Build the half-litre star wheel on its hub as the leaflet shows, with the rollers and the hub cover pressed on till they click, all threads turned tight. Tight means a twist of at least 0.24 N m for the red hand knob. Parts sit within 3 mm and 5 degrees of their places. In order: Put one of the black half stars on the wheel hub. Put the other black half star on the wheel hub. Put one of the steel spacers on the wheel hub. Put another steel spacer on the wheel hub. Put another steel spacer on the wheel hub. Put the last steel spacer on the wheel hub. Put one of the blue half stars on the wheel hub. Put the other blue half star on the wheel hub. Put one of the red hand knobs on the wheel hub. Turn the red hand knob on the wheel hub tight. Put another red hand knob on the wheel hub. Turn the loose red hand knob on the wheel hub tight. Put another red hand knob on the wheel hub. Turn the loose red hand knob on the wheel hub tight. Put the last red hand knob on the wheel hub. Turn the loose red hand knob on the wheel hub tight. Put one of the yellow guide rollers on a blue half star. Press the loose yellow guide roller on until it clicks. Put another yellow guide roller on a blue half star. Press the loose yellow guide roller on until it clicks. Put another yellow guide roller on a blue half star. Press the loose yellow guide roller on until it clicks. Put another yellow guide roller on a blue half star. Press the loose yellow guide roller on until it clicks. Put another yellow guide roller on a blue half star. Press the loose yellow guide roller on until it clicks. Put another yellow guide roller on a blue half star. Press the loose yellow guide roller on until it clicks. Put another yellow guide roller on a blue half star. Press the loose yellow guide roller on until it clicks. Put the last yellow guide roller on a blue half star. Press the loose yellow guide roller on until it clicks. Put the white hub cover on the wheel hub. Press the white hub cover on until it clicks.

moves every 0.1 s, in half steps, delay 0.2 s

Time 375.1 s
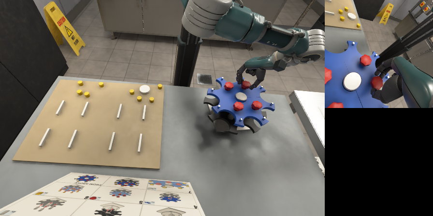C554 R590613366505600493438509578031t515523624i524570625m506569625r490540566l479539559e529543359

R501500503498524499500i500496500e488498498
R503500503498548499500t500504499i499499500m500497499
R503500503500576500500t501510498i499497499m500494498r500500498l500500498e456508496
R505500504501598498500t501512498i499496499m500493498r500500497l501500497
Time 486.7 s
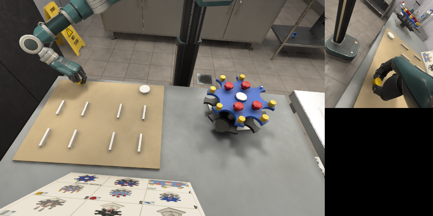C554 R403640394500600500599500489013t515533624i524560625m506563625r490540563l479539556e437567443

R592402490
R601400488t502512496r500501497l500501498
R605402484501498498500e506494534
R605402483
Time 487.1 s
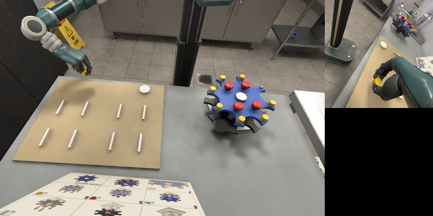C554 R417623393500600500599500489013t515533624i524560626m506563625r491540559l479540554e437565458

R605404483501498498500i498493497r499501499l500501499
R605404483
R607404483501498498500e494492489
R605404483t503513496i499493498r500502499l500501499e488484480
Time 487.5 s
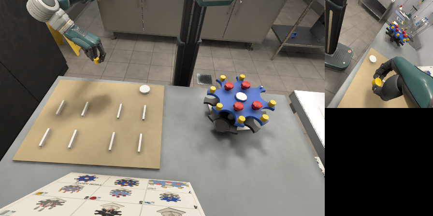C554 R439603390499600500600501490013t515533624i524560625m506562625r490541557l479541552e439564465

R605404483e485482471
R607404483501498498500e483478455
R607404483e480470445
R607406483e480464441
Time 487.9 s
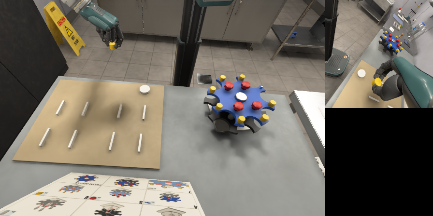C554 R460583387499600500600501491014t516532624i524560625m506562625r490543556l478542551e437562461

R607406483e481454433
R606406485498498499500
R606410485
R595424487
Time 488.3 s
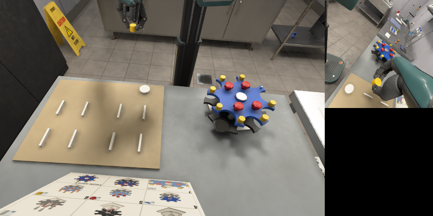C554 R482564383499600500600501492014t516532624i524560625m506562625r490543556l478542551e433554448

R579442490501500498500
R553472495
R530498499t501513496
R513508501
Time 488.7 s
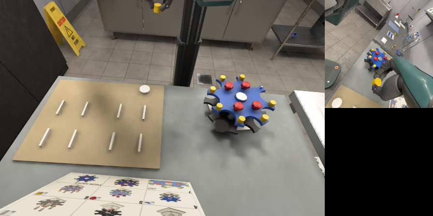C554 R501548380499600500600501493014t516532624i524560625m506562625r490543556l478542551e432540432

hold
hold
hold
hold
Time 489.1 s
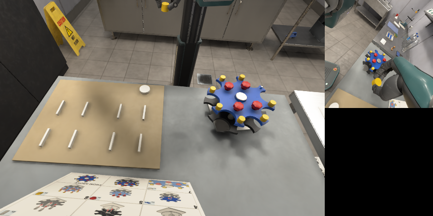C554 R505548380500600500600500493013t515532624i524560625m506562625r490543556l478542551e432538430

hold
Re500510496
hold
R504498501
hold
R503500503500498500500
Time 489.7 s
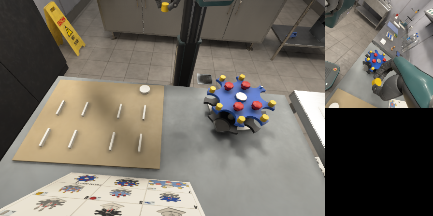C554 R505548380500600500600500493013t515532624i524560625m506562625r490543556l478542551e432539429

R503500503
hold
hold
hold
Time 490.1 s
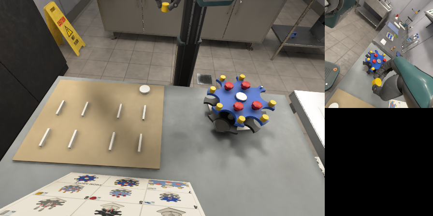C554 R505548380500600500600500494013t515532624i524560625m506562625r490543556l478542551e432539429

hold
hold
hold
R506500502
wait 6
R503506503
R503520503
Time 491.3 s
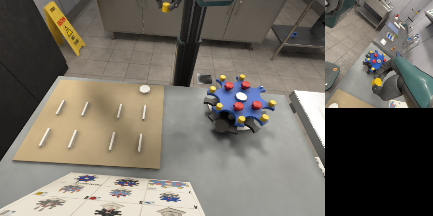C554 R506548380500600500600500494013t515532624i524560625m506562625r490543556l478542551e432539429

R503546503
R501572503
R502596501t501512497m500493497
R504610501
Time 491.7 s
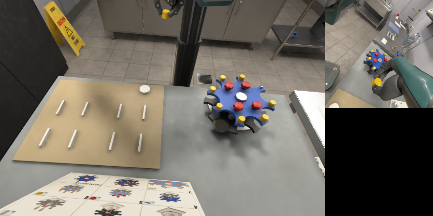C554 R506555380500600500600500494013t515532624i524560625m506562625r490543556l478542551e432541431

R504604501
R503586503
R503560503
R503538503e504520512
